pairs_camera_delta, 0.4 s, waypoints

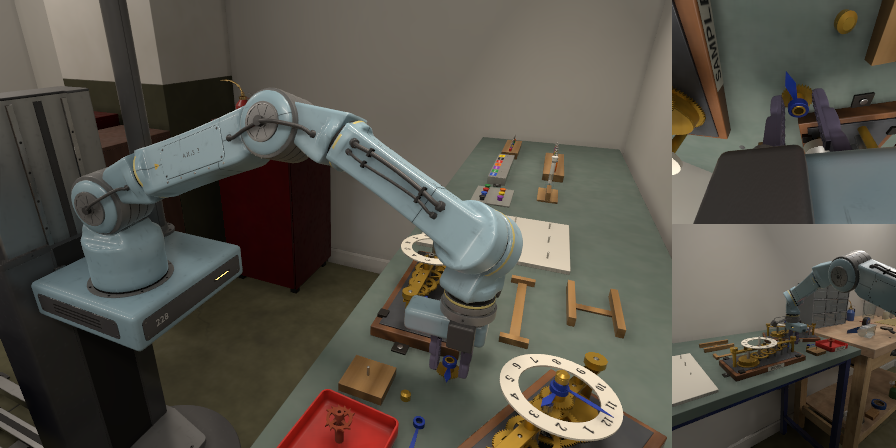R 170 197 596, 0 92 40, -90 -17 40, 28. Base. Camera 461, 0 -91 -41

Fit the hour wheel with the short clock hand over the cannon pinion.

position x=+4 y=-58 z=+22 rotation rx=+0.0 ry=+1.3 rz=+0.5 grip=-28
